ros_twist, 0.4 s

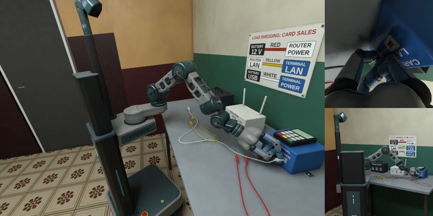R 340 -701 54, 23 -88 -42, 10 -40 91, 0, tips 0 -17 160, -23 0 97, 0 1 150, 15 0 128. Base. Camera -264 -824 497, 51 77 -39, 81 -58 -10

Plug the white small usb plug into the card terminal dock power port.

twist: {linear: {x: -0.005, y: 0.005, z: -0.001}, angular: {x: 0.00, y: 0.00, z: 0.00}}
gripper: {position: 0.000}
thumb: {thumb_x: 0.000, thumb_y: -0.041, thumb_z: 0.021}
index: {index_x: 0.000, index_y: 0.000, index_z: 0.000}
middle: {middle_x: 0.000, middle_y: 0.013, middle_z: 0.002}
ring: {ring_x: 0.000, ring_y: 0.000, ring_z: 0.000}
cmd_vel: {linear: {x: 0.000, y: 0.000}, angular: {z: 0.000}}
